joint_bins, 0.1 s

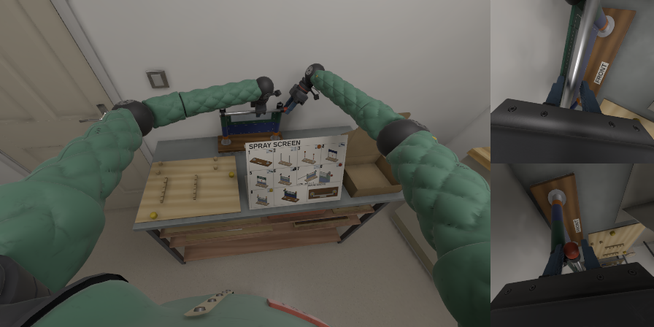R joints 74 17 -70 46 -82 84 100, 1034 -86 1055, -13 49 -86, -97 -25 0, 34. L joints 75 24 -83 80 47 -78 163, 993 66 1054, 48 12 -87, -84 -22 -50, 32. Torso joints 843. Base. Head 8 48. Camera 149 11 1599, 65 9 -75, 14 -99 0

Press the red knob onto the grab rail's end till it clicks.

128 128 128 128 128 128 128 78 128 128 128 128 128 128 128 73 128 128 128 128 128 128
